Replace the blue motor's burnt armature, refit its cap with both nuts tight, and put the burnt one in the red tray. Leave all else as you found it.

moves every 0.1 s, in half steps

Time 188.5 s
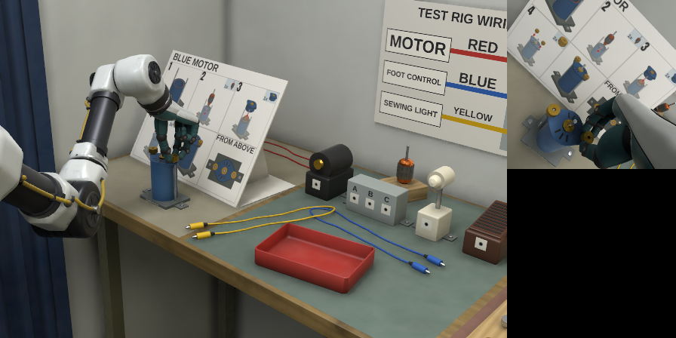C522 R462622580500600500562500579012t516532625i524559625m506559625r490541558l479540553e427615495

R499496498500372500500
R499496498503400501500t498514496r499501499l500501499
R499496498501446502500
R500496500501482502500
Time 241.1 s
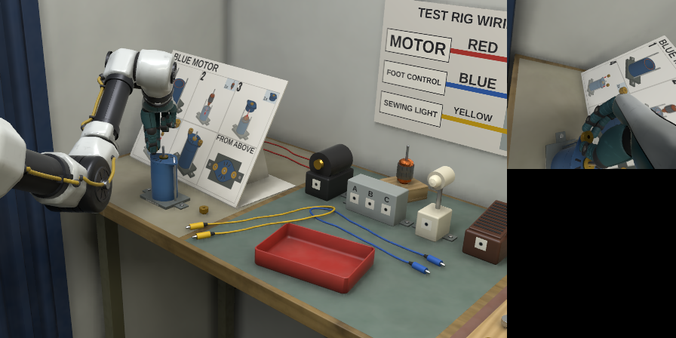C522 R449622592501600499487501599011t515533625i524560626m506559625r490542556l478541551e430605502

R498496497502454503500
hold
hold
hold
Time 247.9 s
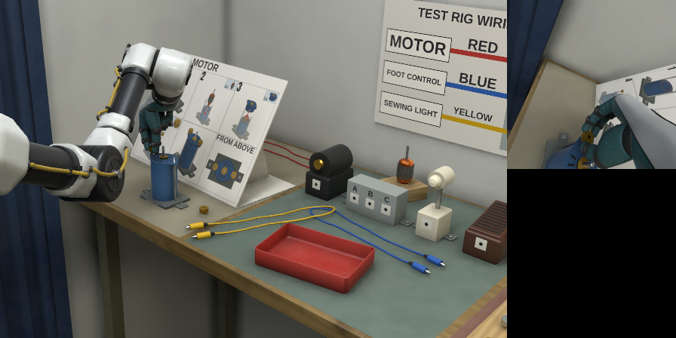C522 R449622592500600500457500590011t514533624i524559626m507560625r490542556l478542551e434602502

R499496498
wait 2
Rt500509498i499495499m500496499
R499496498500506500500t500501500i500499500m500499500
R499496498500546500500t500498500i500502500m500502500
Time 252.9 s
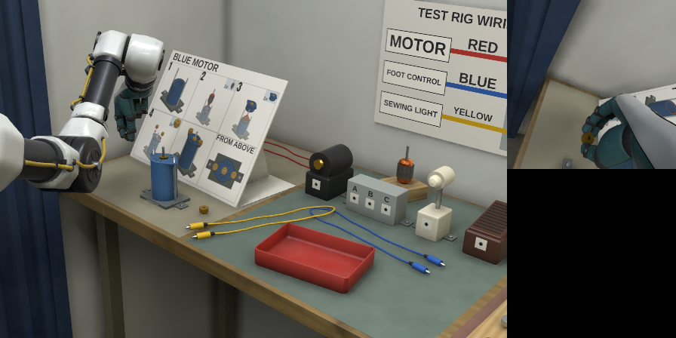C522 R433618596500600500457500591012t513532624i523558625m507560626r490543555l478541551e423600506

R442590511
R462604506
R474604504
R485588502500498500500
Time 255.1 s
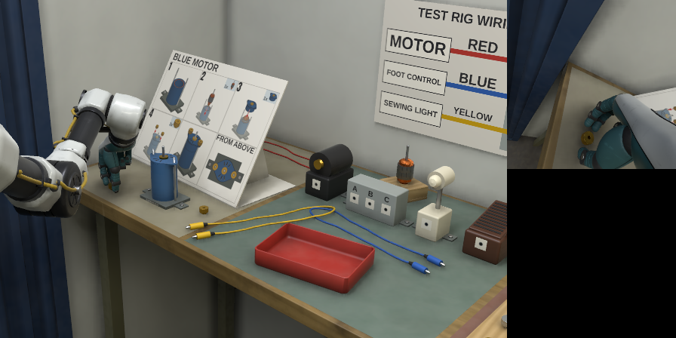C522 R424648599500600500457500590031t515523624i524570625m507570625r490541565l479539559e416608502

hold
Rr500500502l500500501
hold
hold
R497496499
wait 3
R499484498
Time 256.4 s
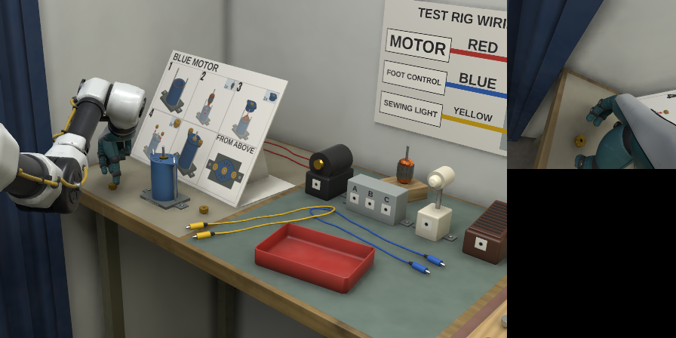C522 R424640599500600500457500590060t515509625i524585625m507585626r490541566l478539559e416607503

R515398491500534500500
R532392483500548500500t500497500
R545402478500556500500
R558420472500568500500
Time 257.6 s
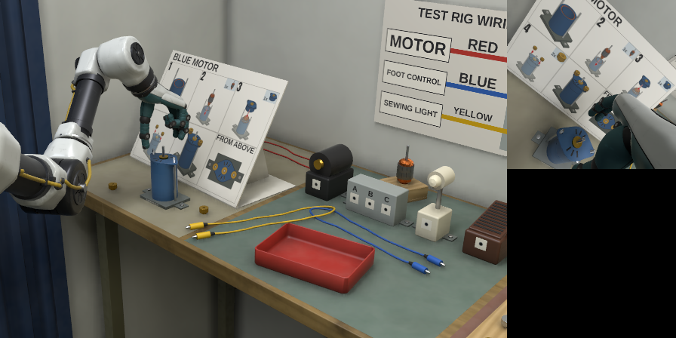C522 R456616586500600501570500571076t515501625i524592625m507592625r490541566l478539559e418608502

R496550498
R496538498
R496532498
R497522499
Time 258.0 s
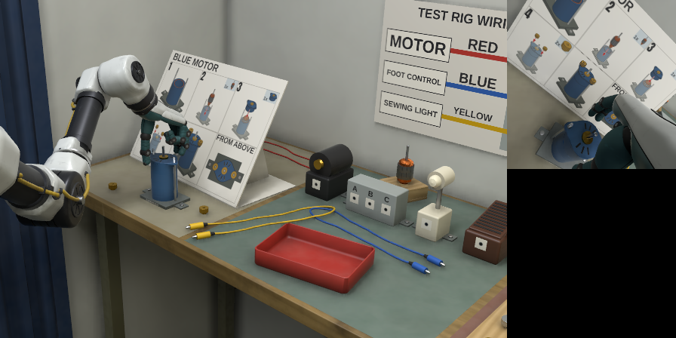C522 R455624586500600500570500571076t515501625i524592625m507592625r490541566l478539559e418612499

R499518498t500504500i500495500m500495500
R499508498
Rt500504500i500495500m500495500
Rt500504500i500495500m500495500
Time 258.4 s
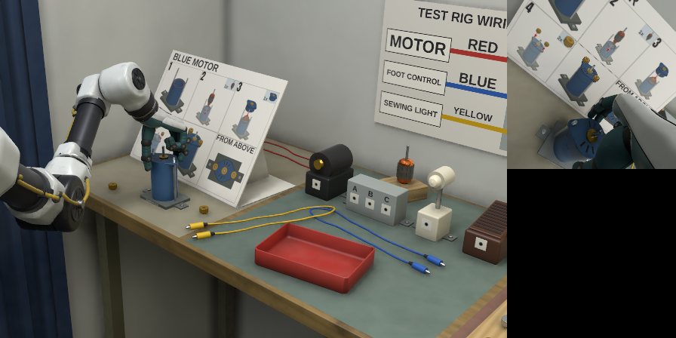C522 R456628586500600500570500571068t515504625i524588625m507588625r490541566l478539559e418613498

Rt500504500i500495500m500495500
Rt500504500i500495500m500495500
Rt500504500i500495500m500495500
Rt500504500i500495500m500495500
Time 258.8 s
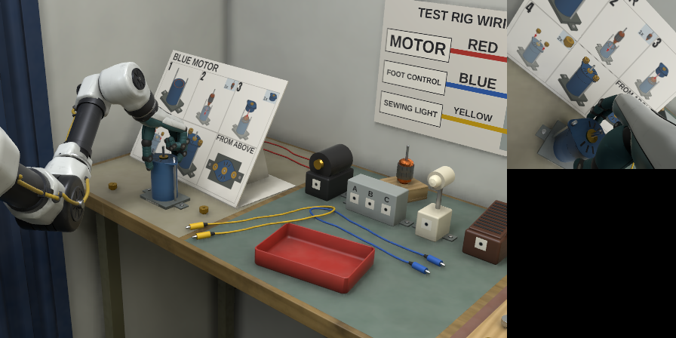C522 R456628586500600500570500571057t515509625i524582625m507582625r490541566l478539559e418613498

Rt500504500i500495500m500495500
Rt500501500i500499500m500499500
Rt501510500i499496500m500496499r500500498l501500499
Rt501519498i499491499m499491498r500500497l501500497
Rt502525496i499488498m499488497
Rr500500497
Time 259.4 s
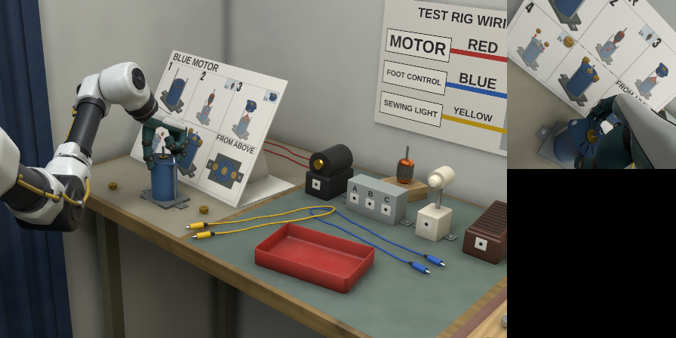C522 R456628586500600500570500571052t515512625i524580626m506580625r490541564l479540558e418613498

Rt502525496i499485498m500486497r500500497l500500498
Rl500500498
Rr500500497l500501498
Rl501501498
R496490498r499500497l500501498
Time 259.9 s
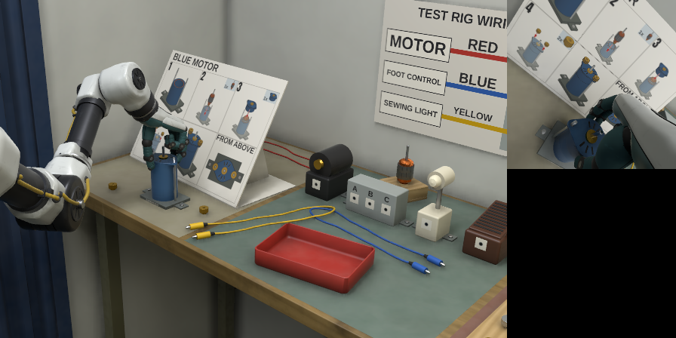C522 R456628586500600500570500571051t515512625i524579625m506579625r491540560l479540554e418613498

R496478498
R496462498r500501498l500500498
R497448499
R498438497
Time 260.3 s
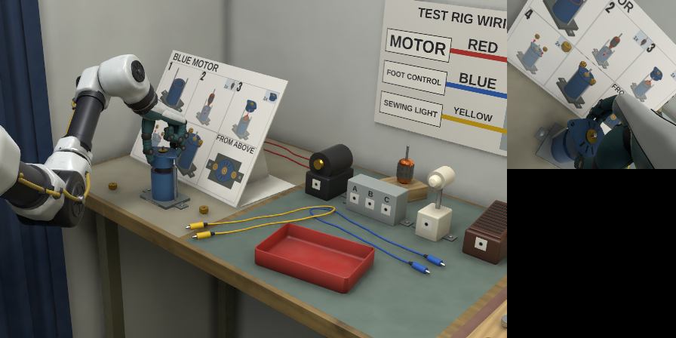C522 R455624586500600500570500571051t515512625i524579625m506579626r490541558l479541552e418611500

R499430498t501526495r499501499l500501499
R499430498
R497436499
R483450515500490500500r500501499
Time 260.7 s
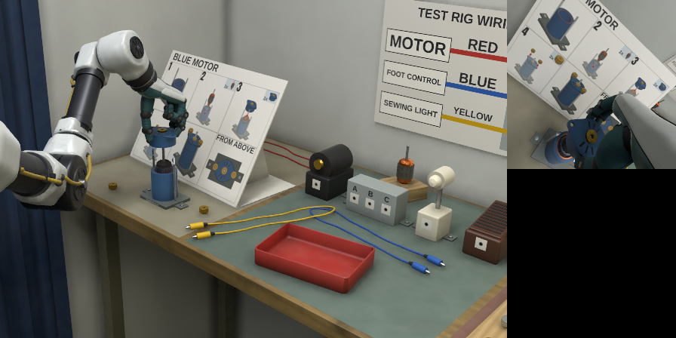C522 R456611586500600500570500571051t515512625i524579626m506579626r490542557l478542551e418605504

R455472545500470500500
R432492573500450500500
R422510584500440500500
R425528582500440500500
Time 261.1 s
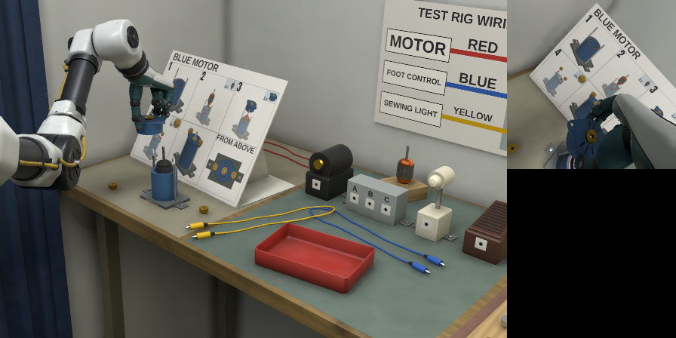C522 R446609597500600500549500587051t515512625i524579626m506579626r490543556l478542551e415598508

R432550573500446500500
R446574558502456499500
R460592542503464501500
R471606529503470501500
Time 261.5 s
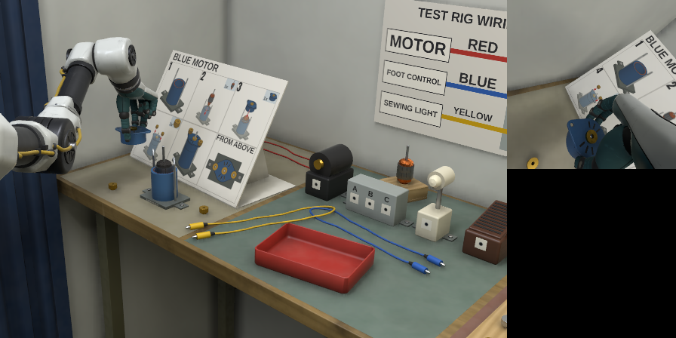C522 R436619608500600499523501597051t515512625i524579626m506579626r490543556l478542551e413592511

R481610518503476501500
R487600510502482499500
R493576504
R497548499
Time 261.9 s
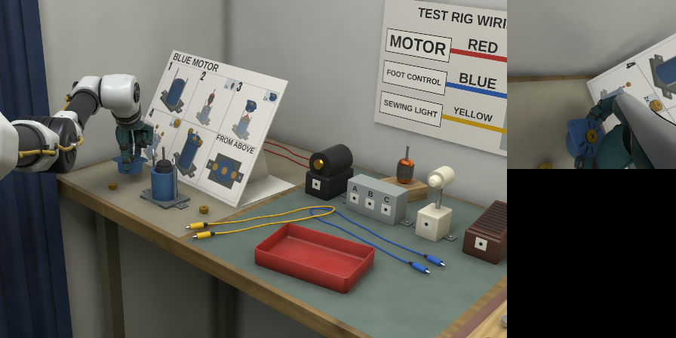C522 R432639612500600499508501600051t515512625i524579626m506579626r490543556l478542551e414592511

R498530497
R498518497
R498510497
R498502497t501513498i499493499m500493498
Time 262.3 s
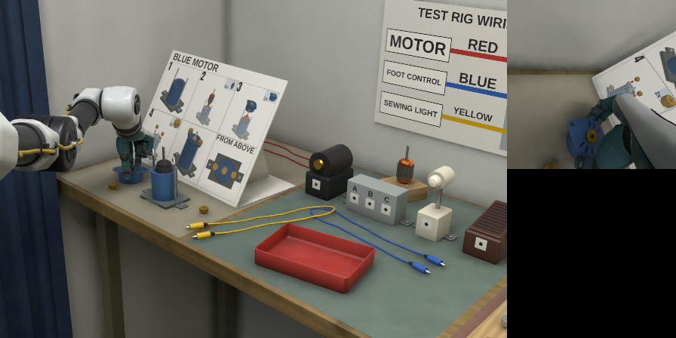C522 R432646613500600500508500600051t515512625i524579626m506579626r490543556l478542551e414591511

Rt499500500i500499500m500499500
Rt500498500i500502500m500502500
Rt500497500i500505500m500505500
Rt501492500i500512500m500512500r500499502l500499501
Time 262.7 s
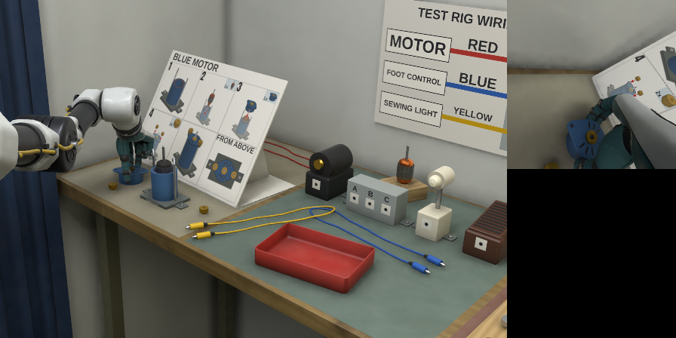C522 R432646613500600500508500600056t514509624i524580626m506580626r490543556l478542551e414592511

Rt501491500r500497503l501497503
Rt500495500i500507500m500507500r500498506l501498505
R498496497i500501500r500499504
Rt500502500r500500503l500500502
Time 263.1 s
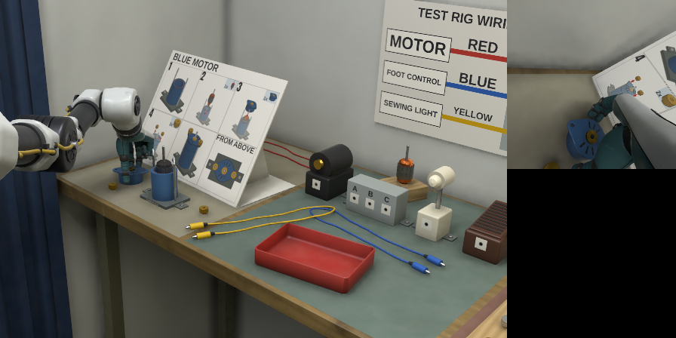C522 R432646613500600500508500600074t515502624i524591626m506591626r490540561l479539555e414592511

Rr500500502l500501503
Rr500500502
Rr500500502
Rr500500502l500500501
Rr500500502
Rr500500502l500499501
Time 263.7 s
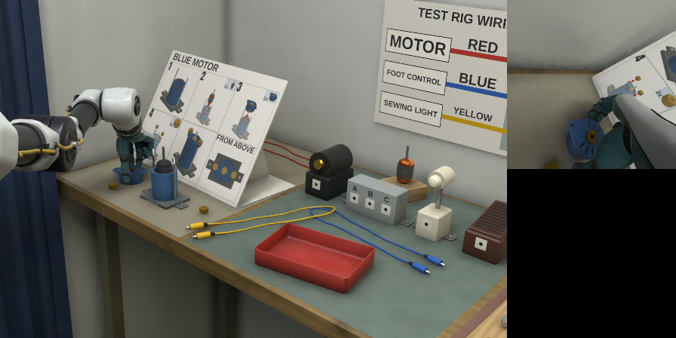C522 R432646613500600500508500600072t515503624i524590626m506591626r490540564l478540558e414592511

hold
R497496495
Rl501500501
hold
hold
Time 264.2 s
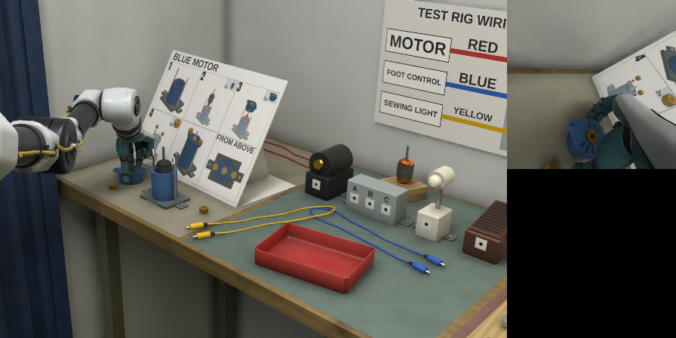C522 R432646612500600500508500600072t515503624i524590626m506591626r490540566l479539560e414592511

R498482497
R498466497
R498446497
R499432494500502500500t500505500i500495500m500494500
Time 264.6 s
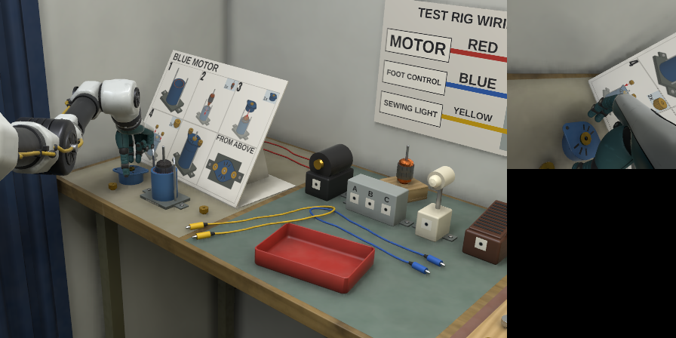C522 R432640612500600500508500600072t515503624i524590626m506591626r490540566l479539560e414593510

R506408487500512500500t500502500i499500500m500499500
R517392474500524500500t501513500i499495500m500494499r500500498l500500498
R534388456500538500500t500504500i500496500m500495500r500501500l500499500
R548402439500546500500t500504500i500491500m500495500r500500501l500499500
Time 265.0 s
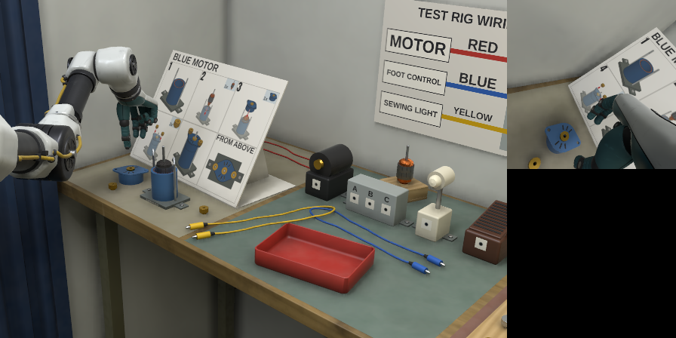C522 R437621607500600500525500597057t516512625i523585626m506584625r490540565l479539559e413595509

R562426424498556501500t499502500i500496500m500495500r500500501l500500501
R572450413498564501500i500496500m500496500
R578474405497566499500t500510499i500496499m500494499r500500499l500501499
R576494408499560498500t500501500i500498500m500499500r499500500l501500500
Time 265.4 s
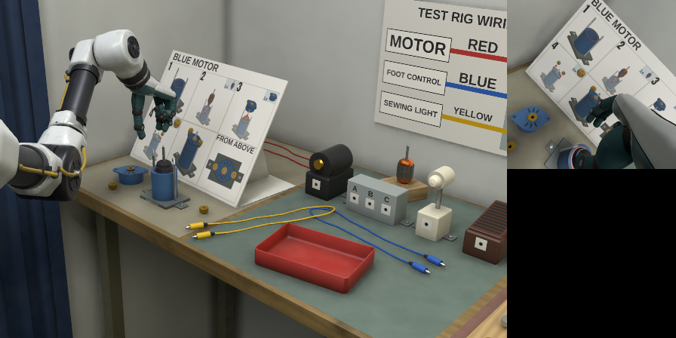C522 R450613591500600500561500579046t515517624i523578625m506578625r490540566l479539559e416603506

R551522437501538497500t501510499i500494499m500495499r500500499l500500499
R522546471501518497500t500497500i500501500m500501500r500500501l500500501
R502560492501504497500t500497500
R497558499
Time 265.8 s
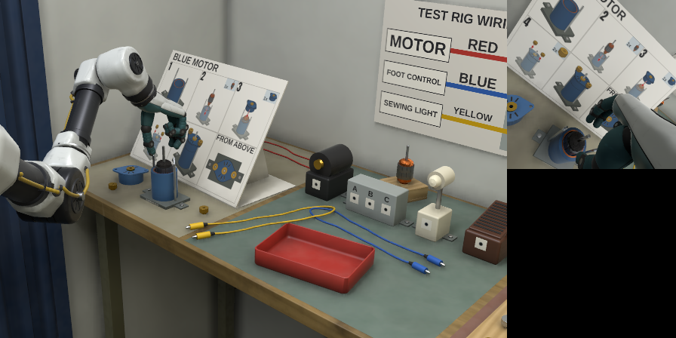C522 R455621585501600501570498571047t515516624i523578625m506578625r490540567l478539560e418610500

R497550499
R499538498r500500499
R498524497
R498514497
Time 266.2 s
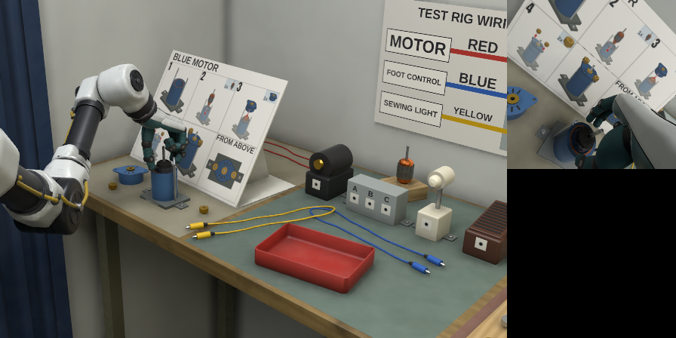C522 R455628586501600501570498571049t515515624i523579625m506579625r490540566l479539560e417614498

R496506498
R497504499t500505500i500495500m500496500
hold
Rt500505500m500496500
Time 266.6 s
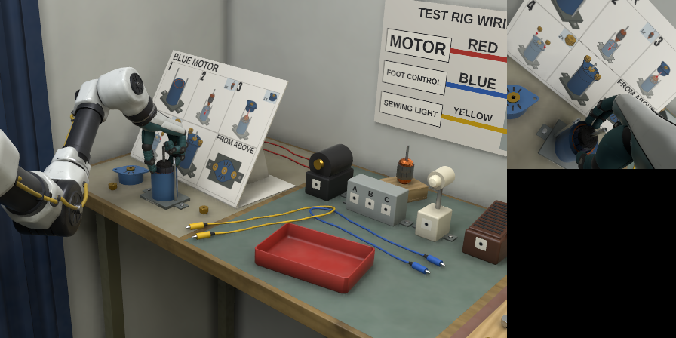C522 R455630586501600501570498571041t515518624i523575625m506575625r490540566l479539560e417615497

Rt500504500i500496500m500496500
Rt500504500i500496500m500496500
Rt500504500i500496500m500496500
Rt500504500i500496500m500496500
Rt500499500i500501500m500496500
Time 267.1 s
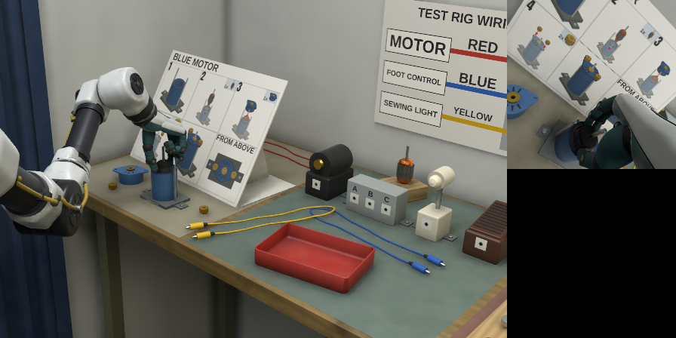C522 R455630586501600501570498571034t515522625i524571625m506571625r490540566l479539560e417615497

Rt500506499i500497500m500498500l500500499
Rt501519495i499492498m500494497r500500498l500500497
Rt502529491i499487497m500489496r500500497l501500497
Rt502521494i499490497m500491496r500500497
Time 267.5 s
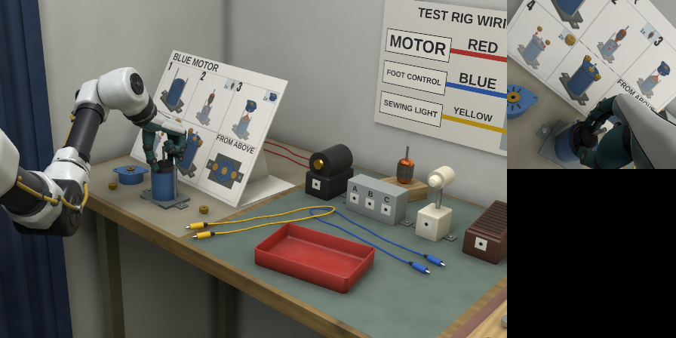C522 R455630586501600501570498571030t515525624i524570625m507570625r490540564l479539557e417615497

Rt502522494i499488497m499489497r500500497l501501497
Rr500500497
Rt503523493
Rt503524493i498488497m500489496r500500497l500500498
Ri498487497l500500498
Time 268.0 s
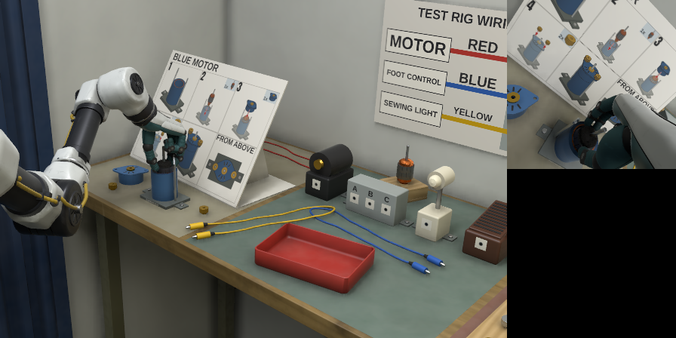C522 R455630586501600501570498571030t515524624i524570625m506570625r490540560l479540554e417615497

Rt502525493m500488496r500501497
Rt502525492l500501498
Rt502526492
Ri498486496r500501499
Rl500501499
Rr499501499
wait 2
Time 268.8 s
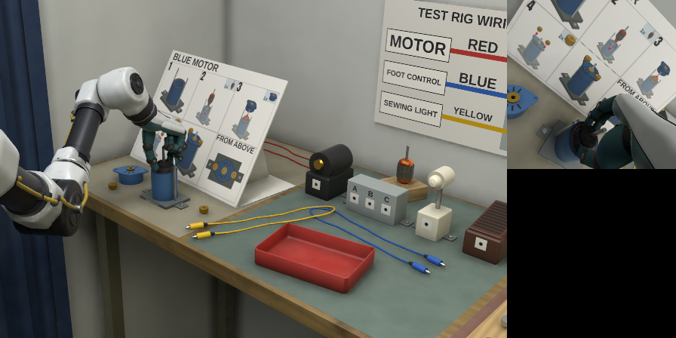C522 R455630586501600501570498571030t515524624i524570625m506569625r490542556l478542551e417615497

R499496498r500501499
R499492498
R499482498
R497470499
R497452499
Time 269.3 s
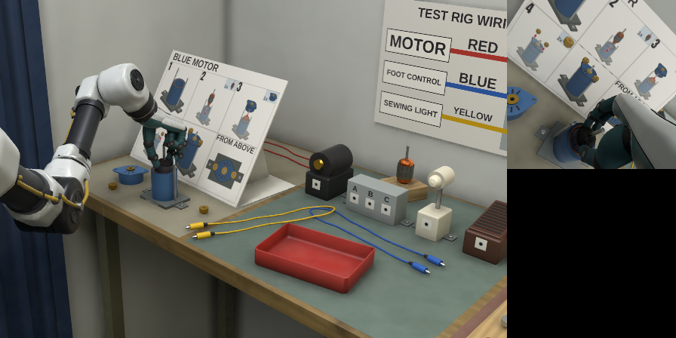C522 R456627586501600501570498571026t515527624i524568625m506568625r490543556l478542551e417614498

R497444499t503524492m500488495
R496452498t504527491i498485496m500485495
R496474498t504528490i498484496m500485494
Rt504529490m500484494
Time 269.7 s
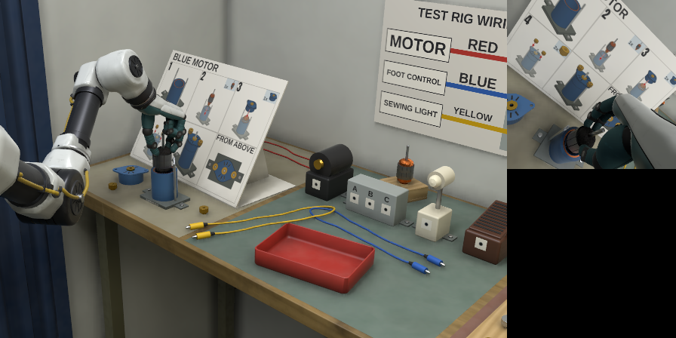C522 R455621586501600501570498571025t515527624i524568625m506568625r490543556l478542551e417611500

hold
R499494498
R499502498
R499516498i497483495
R498528497
